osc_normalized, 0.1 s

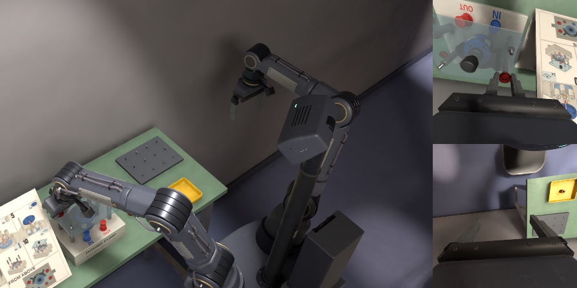R 396 -243 256, 0 0 -100, 0 100 0, 110. L 469 440 144, 30 4 -95, -13 99 0, 25. Base. Camera -464 889 1479, 46 -54 -71, -67 -73 12

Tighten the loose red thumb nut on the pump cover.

[0.000, 0.000, 0.000, 0.000, 0.000, 0.000, -1.00, 0.000, 0.000, 0.000, 0.000, 0.000, 0.000, 0.28, 0.000, 0.000, 0.000]
